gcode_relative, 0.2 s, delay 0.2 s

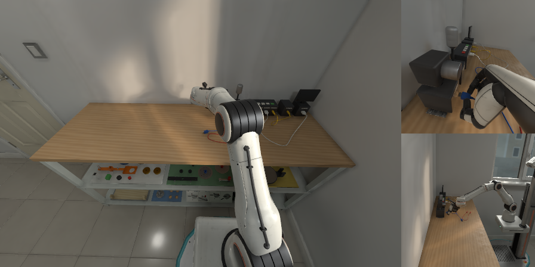R 788 35 33, 47 -8 -88, -12 -99 3, 4, tips 25 48 154, 25 84 156, 9 64 89, -15 61 79, -31 59 72. Base. Camera 24 160 614, 70 2 -71, 3 -100 0

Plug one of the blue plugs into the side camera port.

G91 G1 X0.0 Y0.0 Z0.0 A0.0 B0.0 C0.0 S0.0
M100 (thumb) -1.0 -9.0 5.0
M100 (index) -1.9 7.0 5.0
M100 (middle) 0.0 0.9 -2.0
M100 (ring) 0.4 1.5 -1.6
M100 (little) -0.7 1.1 -1.0
